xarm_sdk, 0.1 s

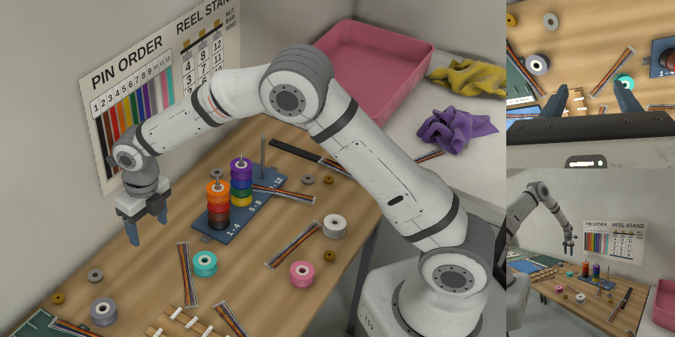R 513 -394 947, 0 0 -100, -86 -51 0, 70. Base. Camera 627 495 1896, -27 -70 -66, -93 36 1
arm.set_servo_cartesian([512.7, -394.3, 947.2, 179.8, 0.2, -59.5])
arm.set_gripper_position(544)
base.move(0.0, 0.0, 0.0)

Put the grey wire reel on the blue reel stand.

arm.set_servo_cartesian([567.0, -367.0, 939.8, 180.0, -0.1, -58.0])
